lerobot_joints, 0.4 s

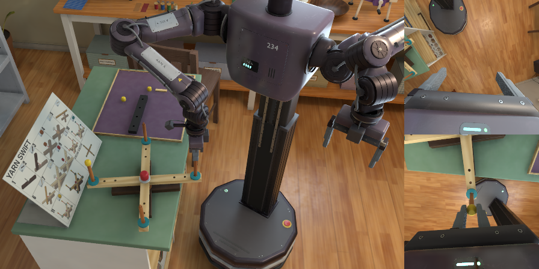R joints 92 34 -113 123 -71 -11 50, 334 -110 1012, 0 -1 -100, -79 -61 0, 21. L joints 15 139 3 125 -75 51 126, 331 362 1328, 0 0 -100, 0 100 0, 110. Torso joints 892. Base. Camera 1098 418 2084, -58 -38 -72, -56 83 1
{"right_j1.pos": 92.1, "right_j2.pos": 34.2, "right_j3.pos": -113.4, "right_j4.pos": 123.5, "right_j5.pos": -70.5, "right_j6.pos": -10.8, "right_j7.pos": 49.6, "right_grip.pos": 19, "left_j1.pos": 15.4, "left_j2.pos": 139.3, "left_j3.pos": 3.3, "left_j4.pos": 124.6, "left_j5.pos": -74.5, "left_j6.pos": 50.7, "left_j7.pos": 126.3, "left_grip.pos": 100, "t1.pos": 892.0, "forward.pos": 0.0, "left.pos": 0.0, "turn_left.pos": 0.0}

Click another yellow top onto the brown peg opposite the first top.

{"right_j1.pos": 91.4, "right_j2.pos": 34.2, "right_j3.pos": -113.8, "right_j4.pos": 123.0, "right_j5.pos": -70.0, "right_j6.pos": -11.6, "right_j7.pos": 49.0, "right_grip.pos": 0, "left_j1.pos": 15.4, "left_j2.pos": 139.3, "left_j3.pos": 3.3, "left_j4.pos": 124.6, "left_j5.pos": -74.5, "left_j6.pos": 50.7, "left_j7.pos": 126.3, "left_grip.pos": 100, "t1.pos": 892.0, "forward.pos": 0.1, "left.pos": 0.1, "turn_left.pos": 0.0}
